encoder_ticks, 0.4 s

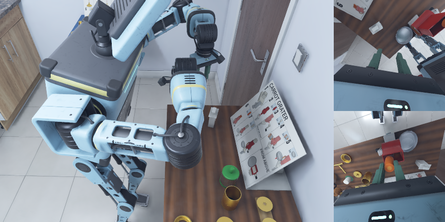R joints 111 12 -82 113 -81 97 -86, 323 10 1099, 0 -2 -100, -14 99 -2, 25. L joints 124 49 -92 121 -73 94 20, 378 199 1135, 1 -2 -100, -78 -62 1, 41. Torso joints 488. Base. Camera 385 -692 1798, -13 70 -70, 98 18 0
3309,2182,1113,3334,1132,3150,1073,25,3456,2609,1007,3421,1222,3115,2281,41,488,0,0,2048

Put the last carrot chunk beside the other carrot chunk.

3278,2182,1081,3339,1097,3134,1073,0,3456,2609,1007,3421,1222,3115,2280,41,488,0,0,2048
